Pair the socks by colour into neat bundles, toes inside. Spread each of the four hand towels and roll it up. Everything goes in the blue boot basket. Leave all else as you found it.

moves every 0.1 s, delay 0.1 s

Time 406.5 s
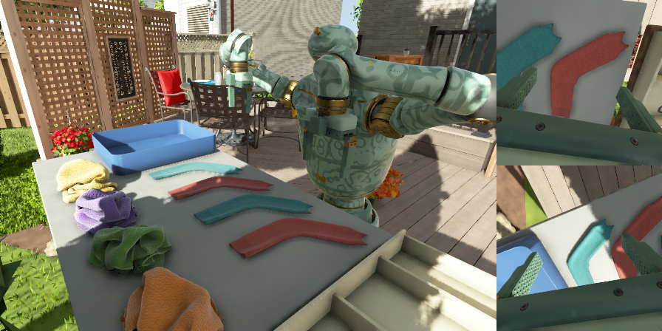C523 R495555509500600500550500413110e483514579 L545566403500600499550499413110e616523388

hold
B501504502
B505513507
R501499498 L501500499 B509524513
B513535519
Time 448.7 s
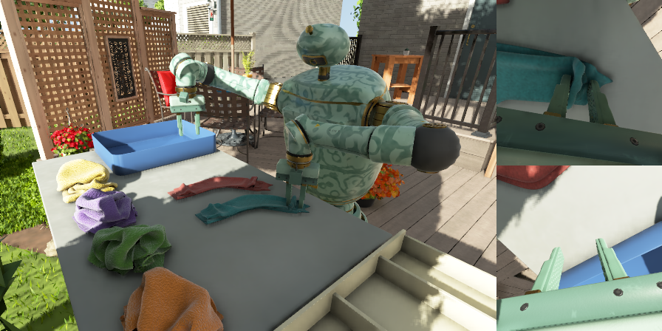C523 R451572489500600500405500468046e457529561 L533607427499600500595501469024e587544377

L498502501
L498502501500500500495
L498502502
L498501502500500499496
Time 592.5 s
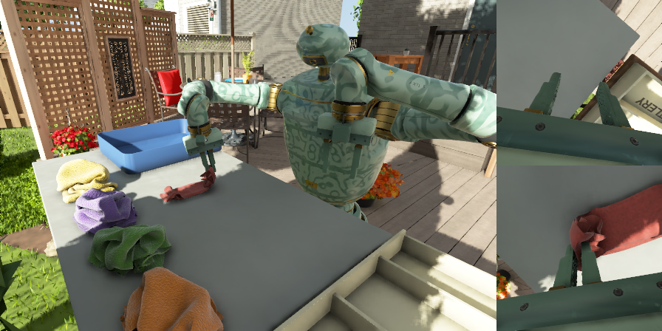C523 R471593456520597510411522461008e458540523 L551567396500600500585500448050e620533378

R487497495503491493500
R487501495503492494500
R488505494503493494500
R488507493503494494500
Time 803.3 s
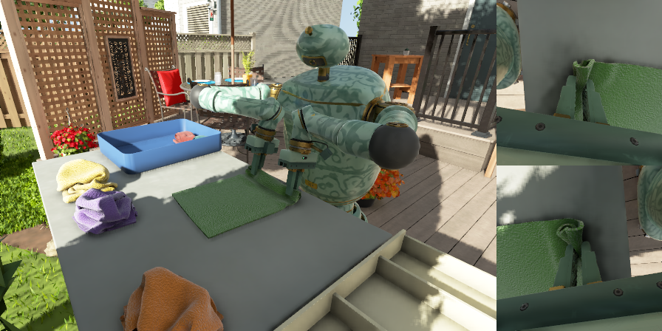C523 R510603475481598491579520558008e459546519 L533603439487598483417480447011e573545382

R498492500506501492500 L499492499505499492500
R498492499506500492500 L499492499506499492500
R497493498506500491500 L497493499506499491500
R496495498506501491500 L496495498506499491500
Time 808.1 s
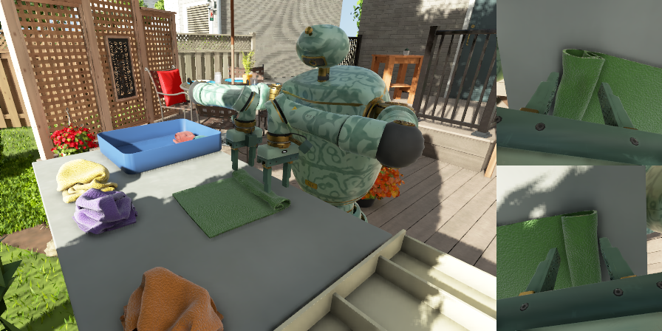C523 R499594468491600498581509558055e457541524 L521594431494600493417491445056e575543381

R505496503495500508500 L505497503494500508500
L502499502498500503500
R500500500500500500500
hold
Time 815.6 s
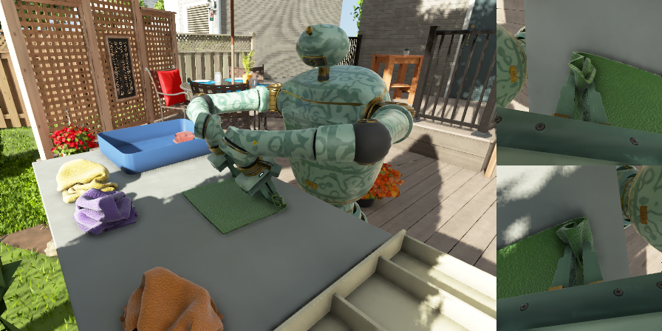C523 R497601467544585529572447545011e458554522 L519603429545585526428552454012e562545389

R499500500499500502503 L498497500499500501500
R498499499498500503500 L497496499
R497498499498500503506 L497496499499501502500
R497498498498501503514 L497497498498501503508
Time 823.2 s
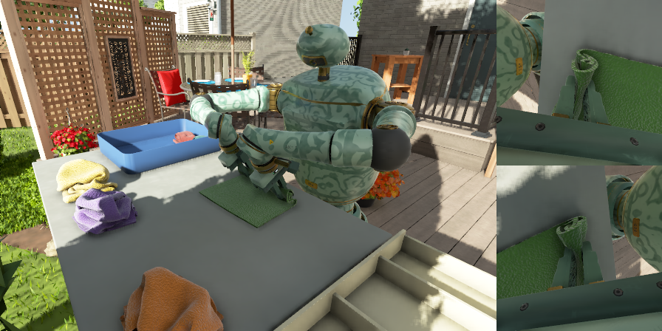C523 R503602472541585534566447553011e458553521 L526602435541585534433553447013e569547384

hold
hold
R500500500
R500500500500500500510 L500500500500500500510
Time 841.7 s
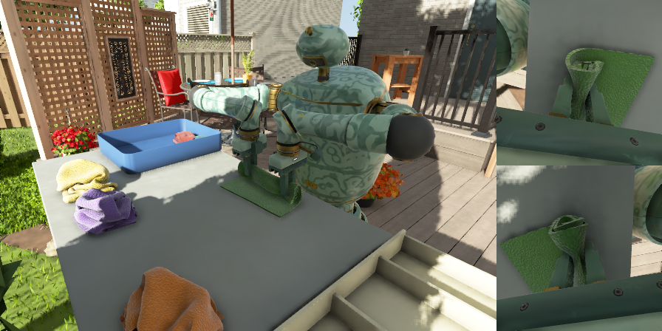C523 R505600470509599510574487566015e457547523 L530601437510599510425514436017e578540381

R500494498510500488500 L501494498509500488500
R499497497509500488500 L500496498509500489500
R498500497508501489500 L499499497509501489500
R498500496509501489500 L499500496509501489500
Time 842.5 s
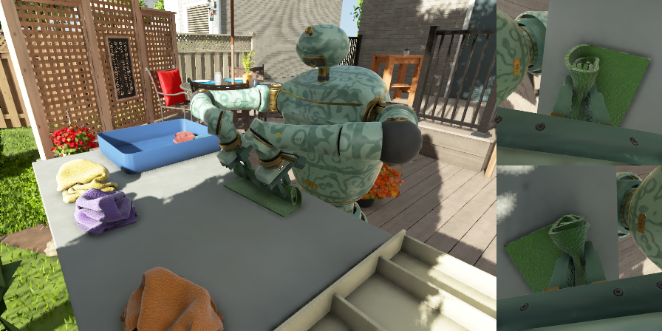C523 R501600465539586533564449557015e460550516 L528600433539586533434550444017e572544383

R491503492 L494503494501500498500
R493502494501500499500 L495502495500500499500
R493502495 L495502495
R496501497
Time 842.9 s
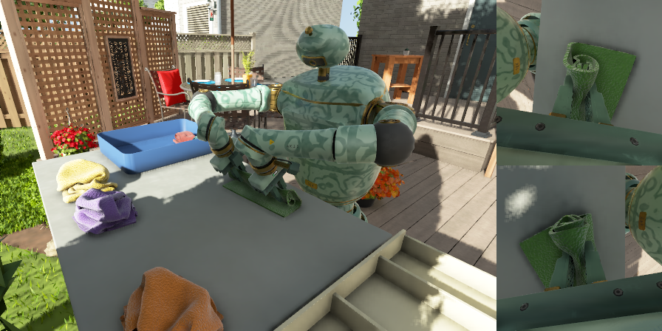C523 R498601461541585534563447556015e461550513 L525602430540585534435552445017e570545384

R499500499
hold
hold
R499499500500499501510 L499499499500500501510
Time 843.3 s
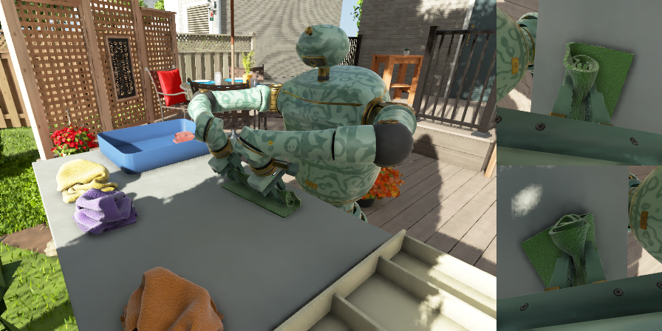C523 R497601461541585534563447556015e461550513 L525602430540585533435552445017e570545384

R498498499499499502500 L498498498500499502500
R498497498498499502500 L498498497499499502500
R497497497498498503507 L497498497499499502508
R497498497499498503500 L497497498499499503500
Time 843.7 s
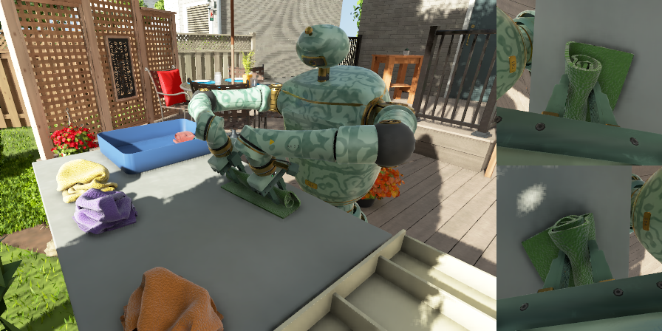C523 R496600460537587533564450559033e461548513 L523601429537587533434550443035e571544383

R497497497498499503510 L497496498498499504510
R495490496494499507500 L495490496494499507500
R494483494490499512514 L495483493490500511507
R500479491489500512500 L503479489490501513500
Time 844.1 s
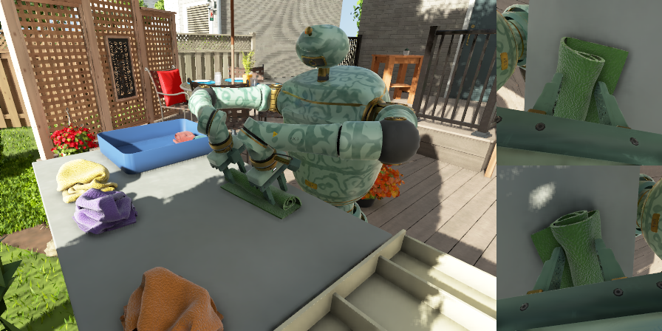C523 R494596458527593526568463564057e461544514 L521597426527593526430537439052e574541382

R508480490489501510513 L511477485492502512508
R511480489490501509500 L514477482493503512500
R511481489490501509509 L515477482493503512503
R513488488493500507500 L518480482494501512500
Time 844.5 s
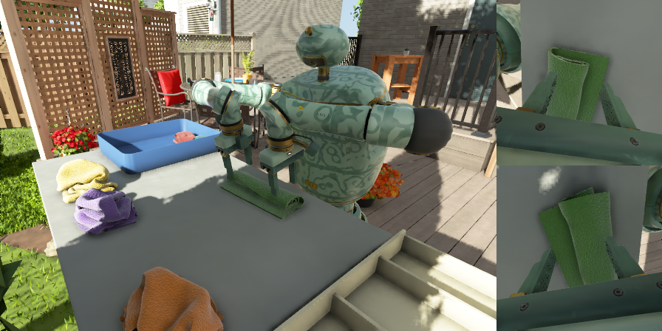C523 R498588453512599510573484567079e462538514 L526587419509599514423516439063e588536378

R515495486495500506508 L521482481494499512504
R516498484496499505500 L523483479494499512500
R516498484496499504509 L523483479494499512503
R515498484496499504500 L522483480494499512500
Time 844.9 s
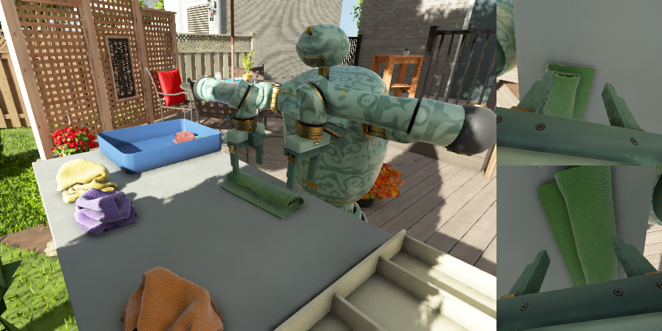C523 R504586446505600504573494568096e466536507 L536579409489599505422495437070e608536376

R514499486496499505500 L520485482495499511500
R509499492 L513491489497499507500
hold
hold
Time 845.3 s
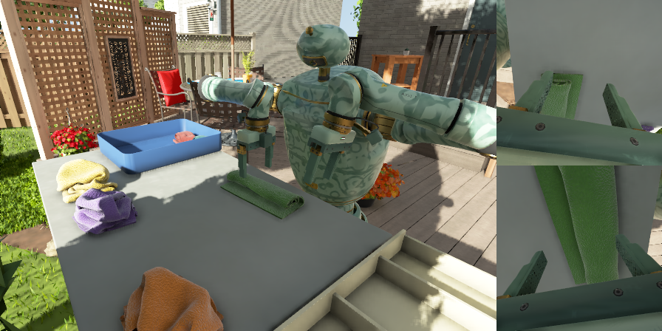C523 R508586442500600500572500569096e469535503 L542575404478598500425483437070e620538377

R500500500
R500500501500500500483 L499500501500500499488
R493503505501501499500 L490507507501500496500
R486506509502501498466 L481514513502500493477
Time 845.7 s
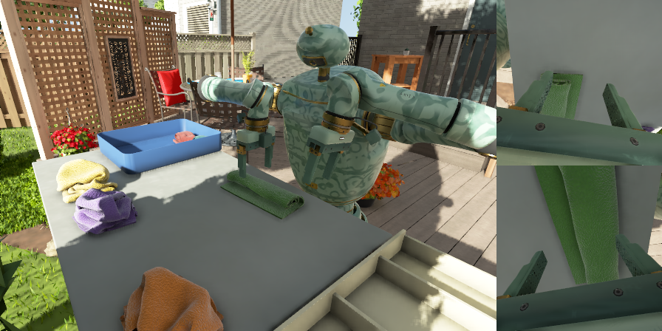C523 R507587443501600501573499569079e468536504 L540576405481598501424486436058e616537376

R483508510503501497500 L476518516503500492500
R483507510503501497483 L477518516503500492488
R484507510503501497500 L477518516503500492500
R483507510503501498484 L476517516502500492488
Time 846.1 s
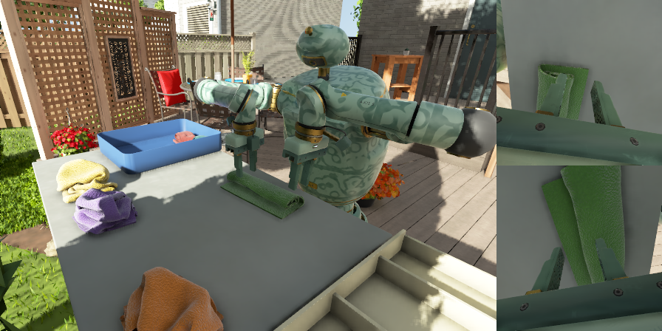C523 R499590447505600505573492567045e464538509 L529585412494600505423499436035e598537376

R483507510503501498500 L476517516502499492500
R484507510502501497483 L477518515503499492489
R484507510502501497500 L477518515503500492500
R485509510503501497500 L479518515503500492497
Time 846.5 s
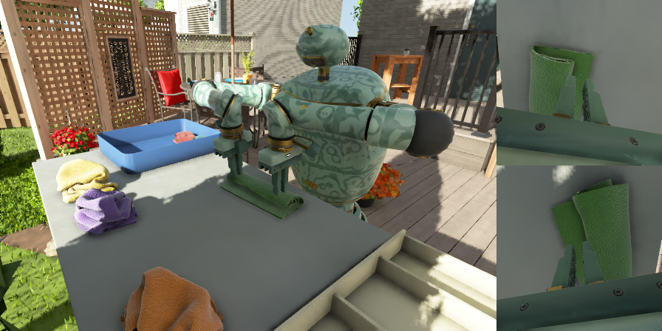C523 R492594451510599509574487566011e461540514 L519593419507599509424512436012e580538380

R492518507505500495500 L489523510505500492500
R500526504507500493500 L499528505507500492500
R503521502505500495500 L502522502505500495500
R502512501502500498503 L501511501
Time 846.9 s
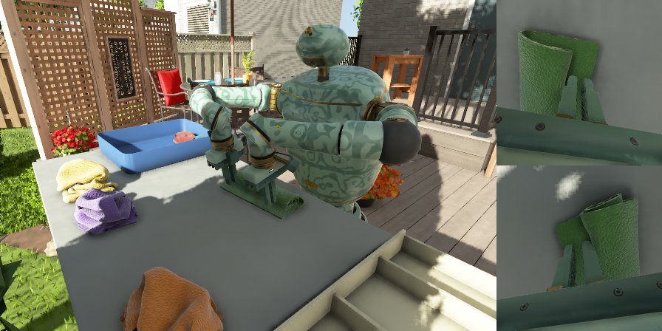C523 R490603453518597517573475564011e461546514 L516604422519597517426525437008e573545382

R501506501 L501505501
R501505501 L501505500499500501505
R501503500498500502496 L501504500499500501500
R501501501497500503500 L501501501498500503500
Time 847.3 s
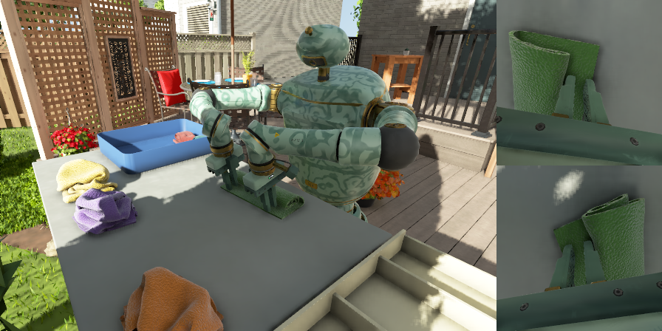C523 R490605453517597516573476564011e461547514 L516606422518597516426524437013e573546382

R502501501497500503500 L502500501497500504500
R502500501498500503507 L502500501497500503505
R502500502498500503500 L502500502497500503500
R502500502498500503512 L502500502498500503505
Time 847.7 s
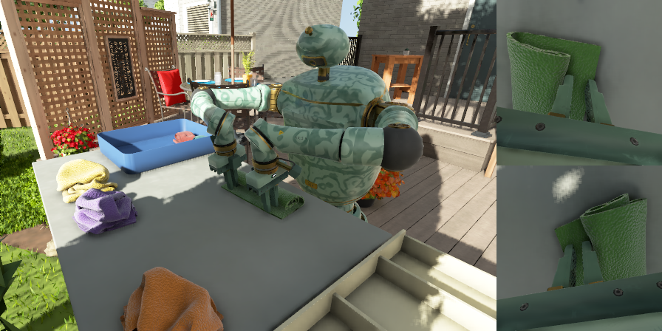C523 R491605454513598512574482565017e460547515 L517606423513598512425517436018e574546381

R503500502498500503500 L503500502498500503500
R503501502498500503506 L503500502498500503506
R503500503498500502500 L503500502498500502500
R503501503498500502506 L503500503498500501507
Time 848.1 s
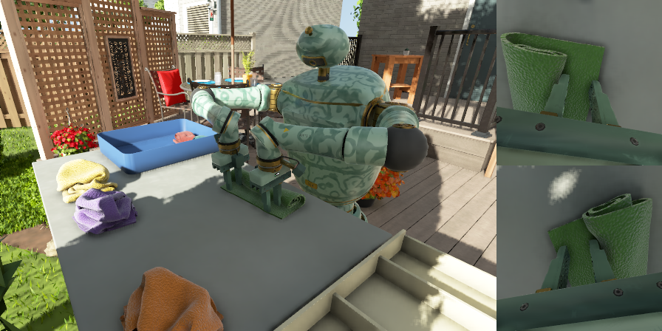C523 R492605455509599509574488566029e460547517 L518606424509599509424512436029e576546381

R503501503498500502500 L503500503498500502500
R503500502 L503500503499500502500
hold
R501500501500500500500
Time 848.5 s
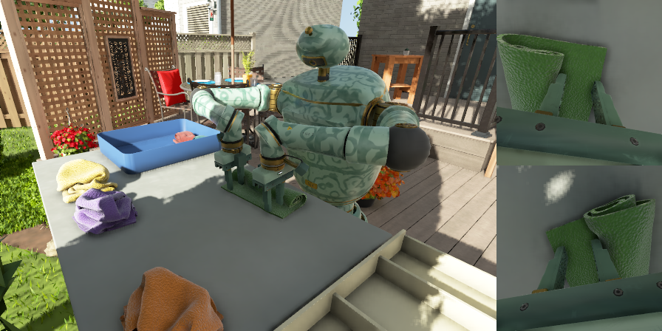C523 R493605455506600507575491566035e459547517 L519606424506600507424509435036e577546380

hold
hold
R500489500498501503500 L500489500497501503500
R499478500496501506500 L499477499494502506500
R499473500495502508500 L499472500493502506500
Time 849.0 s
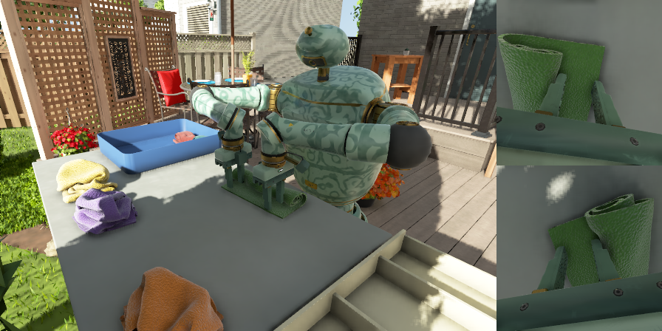C523 R492601455502600504576496565035e459544518 L518601424502600503423503436036e578542380

R500475500494502508511 L501475501494501506511
R508485507494500507500 L509486507494500506500
R517494514495498506510 L518496515494499507509
R521499518495498506500 L522500519494498507500
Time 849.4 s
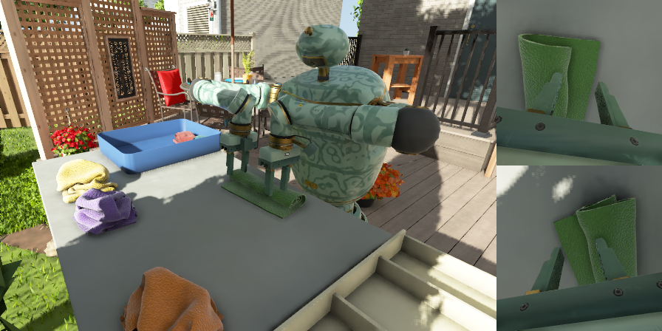C523 R496594458491599495575510565056e459539520 L522595427492599493423489437056e580536381

R522500518495498507510 L522500518495497506510
R522500518495497507500 L523501519495498506500e498493503
R520501517495497506500 L521502518495498506500
R513510511 L513510511497499504500
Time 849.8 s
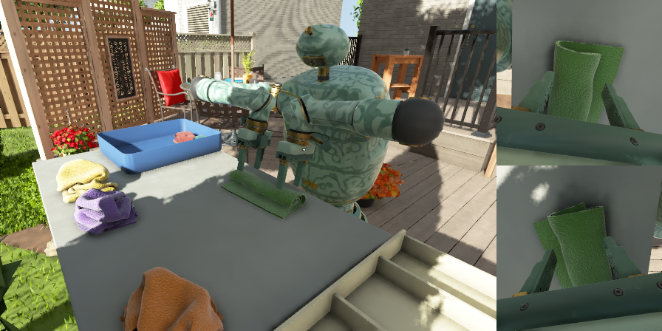C523 R505594466481597486571523566066e460537520 L532595435482597485427476436066e579532382

R504519504499500501497 L504519504498500501496
R500524500499500501500 L500524500499500500500
R501522500499499501491 L500522500499500501492
R500512500499500502500 L500512500499500502500
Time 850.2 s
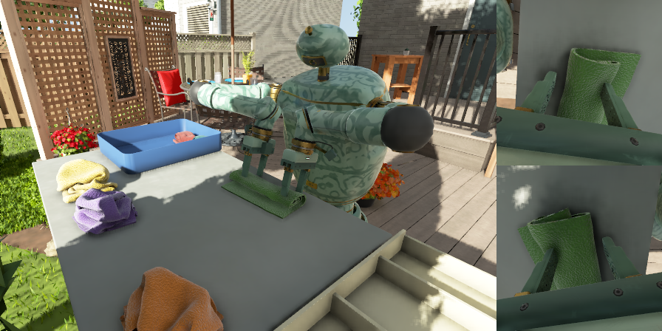C523 R506604467479597484571526566056e459543518 L533605436480596482428473436055e576538382

R498504499498500502492 L499503499498500502493
R497501498497500502500 L497501497497500503500
R497501498498500503490 L497501497498500503492
R497501497498500503490 L497501496498500503500
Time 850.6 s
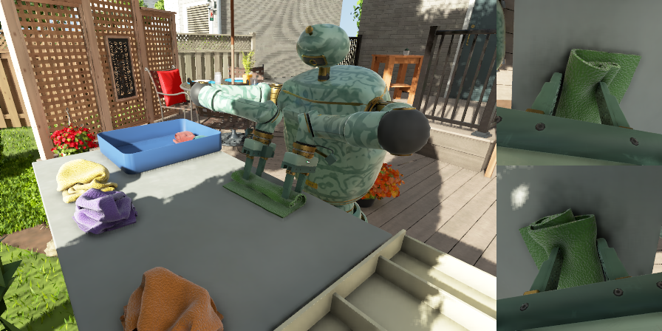C523 R505604466475595480569532565039e460542518 L532605435476595479429468437040e576538382

R497501498498500502493 L497501497497500502492
R497500498498500502500 L497500497498500502500
R497501498499500502492 L498500498499500501492
R496501497499500502500 L498500497499500501500
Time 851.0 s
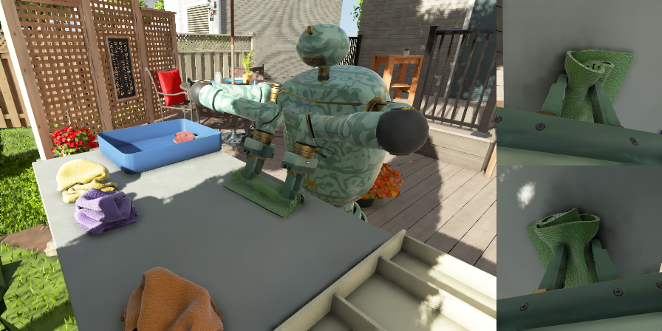C523 R504604465472593477568536564027e460542517 L531605434473593476430464438028e575538382

R496501498499500501490 L498500497498500501490
R496500498499500501500 L498500497498500501500
R497501498500500501490e501495499 L498500498499500501490
R497502499500500501500 L499501498499500501490
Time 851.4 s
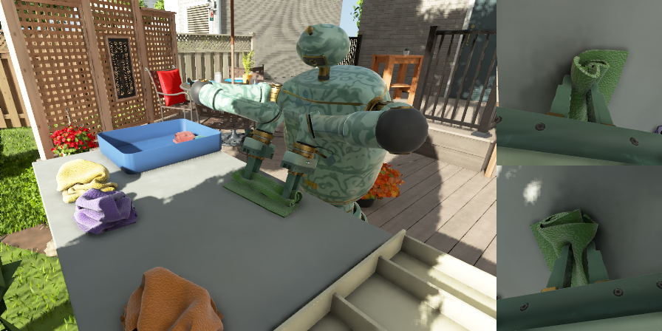C523 R503603464470592475567539563015e460540517 L530604434470592474431461439016e575538382

R498502500500500501505 L500501499500500500504
hold
hold
R500500500500500500500 L500500500500500500500
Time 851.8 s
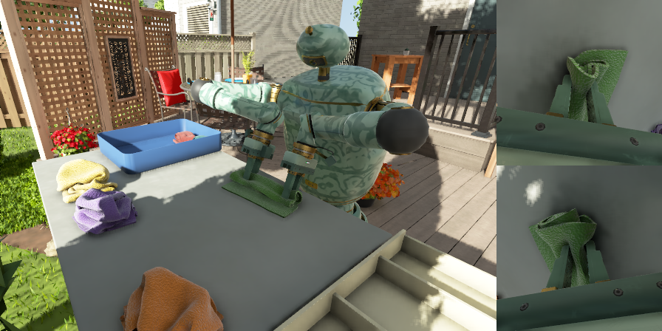C523 R503603464469592475567539563020e460540517 L530604434470592474431460439021e575538382

hold
hold
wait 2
R499500500500500500489 L500500499500500500490
R499500499 L499500499500500500490
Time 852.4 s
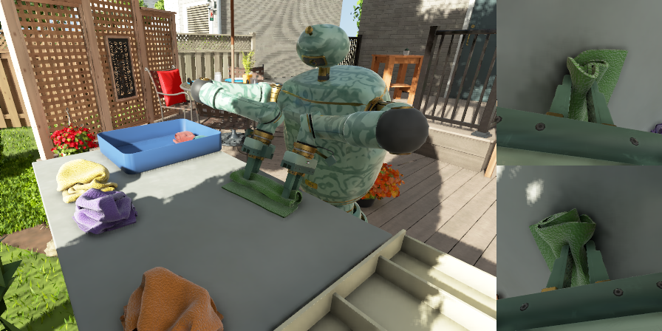C523 R503603464469592474566540563019e460539517 L530604433470592474431460439016e575538382

L499500500500500499493
R499500499 L500500500
R498500499
L500500499500500500504
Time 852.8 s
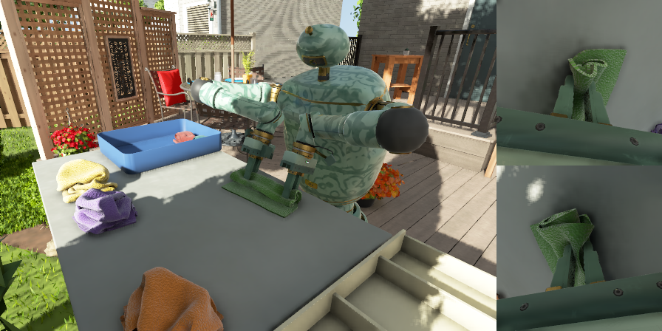C523 R503603464469592474566540563013e460539517 L529604433470592474431460439015e575537382

R499500500501500500490
hold
hold
R499501500500500500496
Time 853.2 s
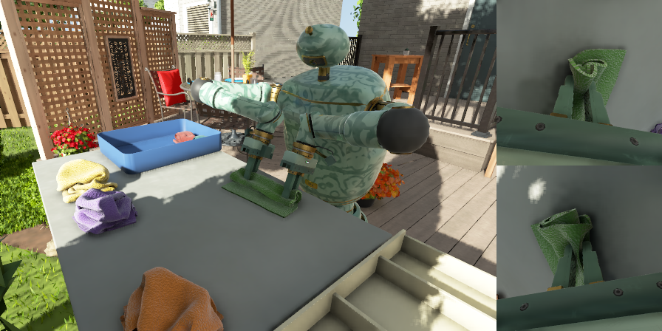C523 R502603464469592474566540563011e460539517 L529604433470592474431460439015e575537382

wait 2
R500500501504501496500 L501500501505500496500
R502500502508501492500 L503500502509500492500
R503501503510501490500 L503500502510500491500
R503500504511501490500 L504499503511500490500
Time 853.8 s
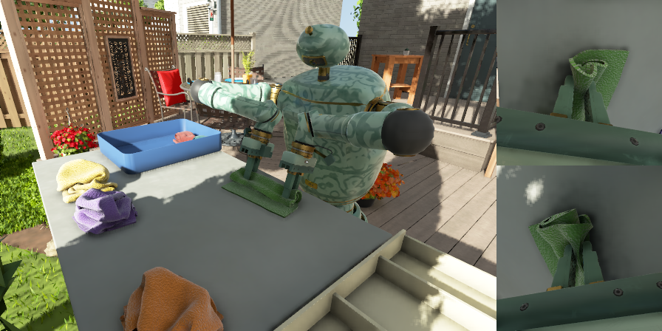C523 R503603464476595481569530565011e460541518 L530604434477595482429470437015e579539381

R503499503511501489500 L504498503511500488500
R503498503511501487500 L503498502510500487500
R502497503510501487500 L503497502510500487500
R502496503510500487504 L503496503510500488500
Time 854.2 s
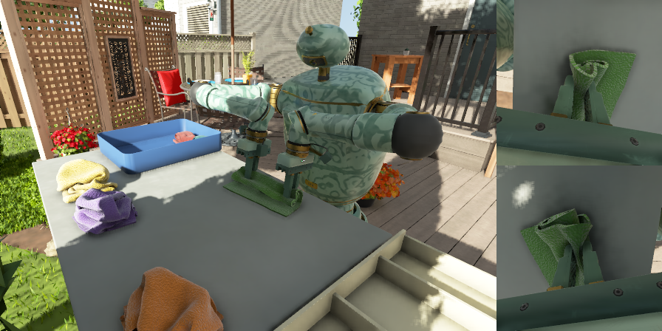C523 R504602465492600496573508567011e459543520 L531603435494600496425493434015e581539380

R502493502511500487500 L502494501510500488500
R501489501511501487500 L501493500510500488500
R500486499510501487500 L501492499510500488500
R500487498510500487500 L500492499510500488500
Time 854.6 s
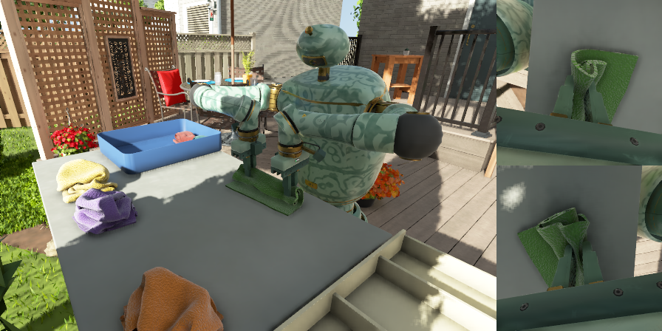C523 R504598465511599512573484566011e459544519 L532600435512599511426516435015e580539380

R499492498509500488500 L499494498510500488500
R497498497509500489500 L498498497509501489500
R497500496509500489500 L498500497508501490500
R496501495508501490500 L498501496508500490500
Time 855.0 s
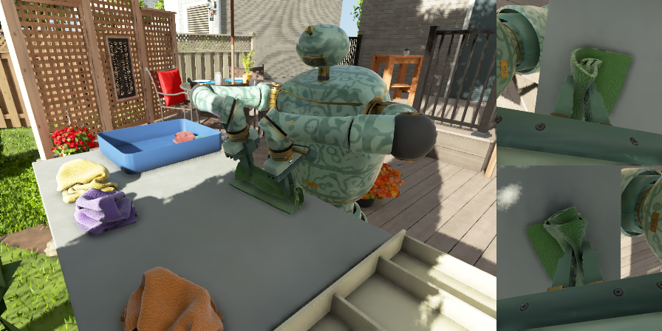C523 R503595464529592526568462562010e460545516 L531599434529593525430538439015e577541381

R492505492506501492500 L495503493507500491500
R488509489505500494500 L491505491505500493500
R489509489503500496500 L492505491503500496500
R491507492 L494504493501500498500
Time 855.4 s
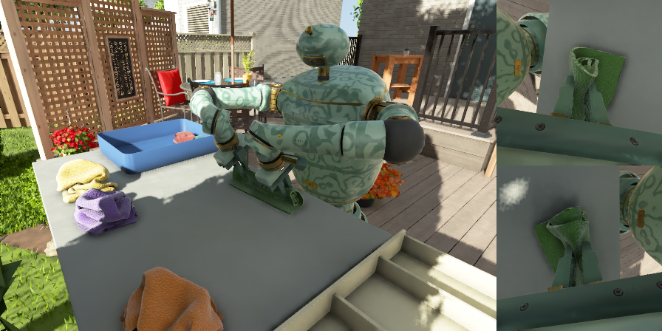C523 R499598459539585534563448558010e463547511 L528600430540586533436552443015e573543382

R492506494500500500500 L495503495
R492506494501500500500 L494503495
R495504496 L496502497500500500500
L499501499
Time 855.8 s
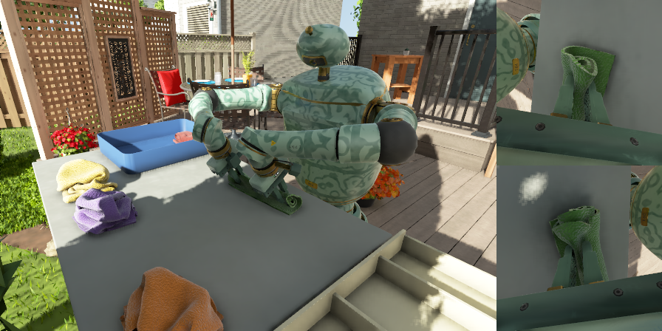C523 R496600456541584535562446557011e464547508 L525602428541585534437553444015e571544383

L501500500
hold
hold
R498499499500500499510 L499499499500500500510
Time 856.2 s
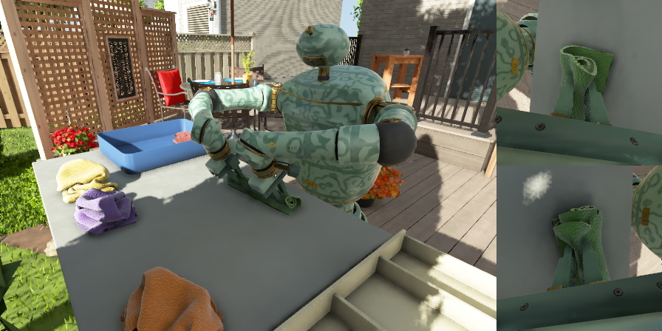C523 R496600456541584535562446557011e464547508 L525602428540585534436553444015e571544383

R497498498500500498516 L498498498500500501515
R498497498 L497497498
R498496498500500500509 L497497498500500502507
R496497497497500503500 L496497497498500504500
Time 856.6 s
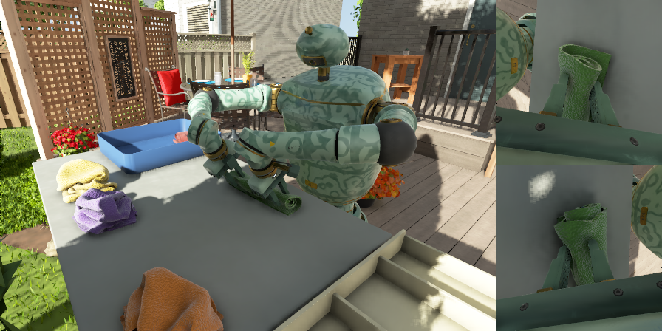C523 R495599455542583535561445557036e464547507 L524601427539585534436552444037e571544383

R495498496494500506508 L494498495496500505507
R494498496494499508500 L493498494496499505500
R493498495494499509503 L492498494495499506503
R495497495493500509500 L493497494494500508500
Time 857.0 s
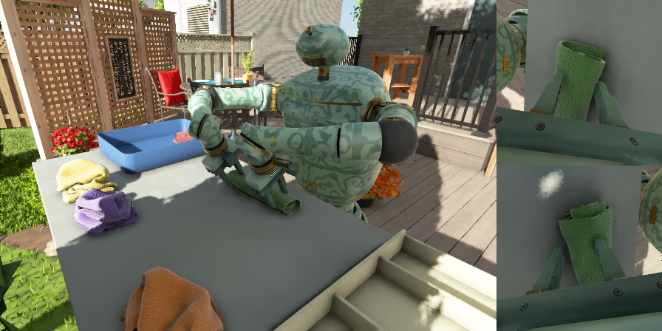C523 R492599453534589529565455561047e464544509 L521600424533590530433545441047e572543383

R495496497492500509503 L494496495493500508500
R495495497493500509500 L494495495493500509500
R495494496493500509503 L494494495493500509505
R497490496493500508500 L495490496493499509500
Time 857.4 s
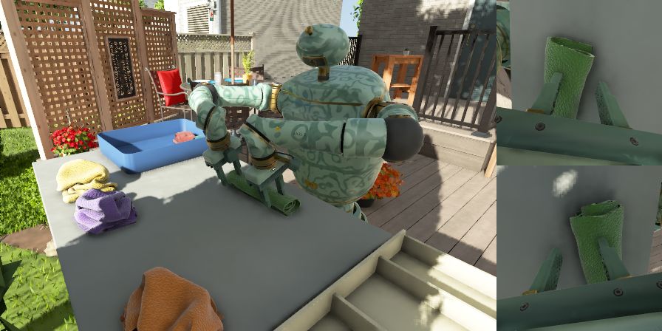C523 R490597451521596519571471565053e462542512 L518599422521596521428529437052e575541382

R498486498493500508500 L497486498493499508503
R497484499493499509500 L498485498493500508500
R499484498494499508515 L499484497494500508500
R508486496496500505500 L510484492496501508500
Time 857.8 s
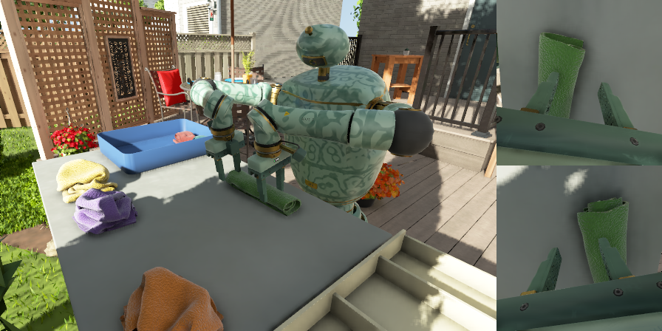C523 R488591450509599508573488568066e462537515 L516593421508599511426513434055e578537381

R517489494497500503512 L521483485497502507505
R521489494497500502500 L526482481498503506500
R521490494497500501510 L526482481498503506505
R523495491498500501500 L528482481497502508500
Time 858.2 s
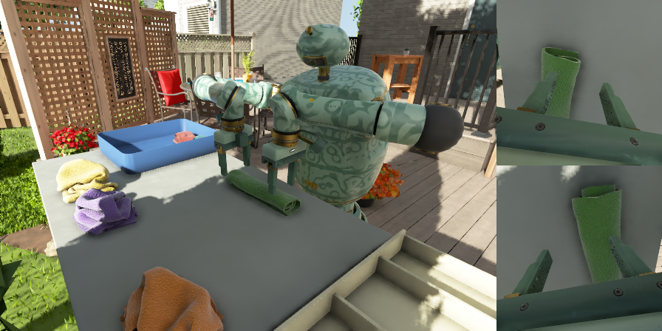C523 R495586448504600503573495568090e464534512 L525585413497600506423502436065e595535377

R525499488498499502510 L530481479496500510505
R527501486498499503500 L531481477496499511500
R525501488498499503500 L528482479497499510500
R515501493 L517489488498499506500
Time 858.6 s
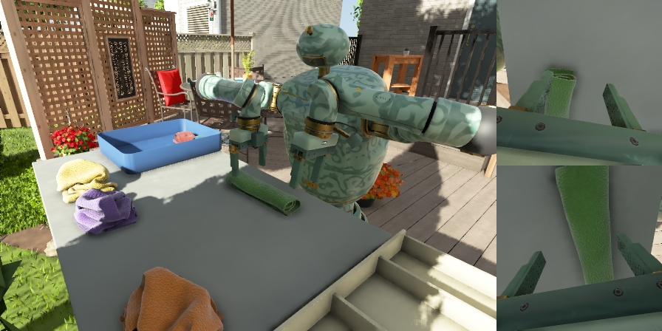C523 R506586442500600500573500569100e469534503 L537577404481598501424486437070e617537376

L506496496
L500499500
hold
R502501500
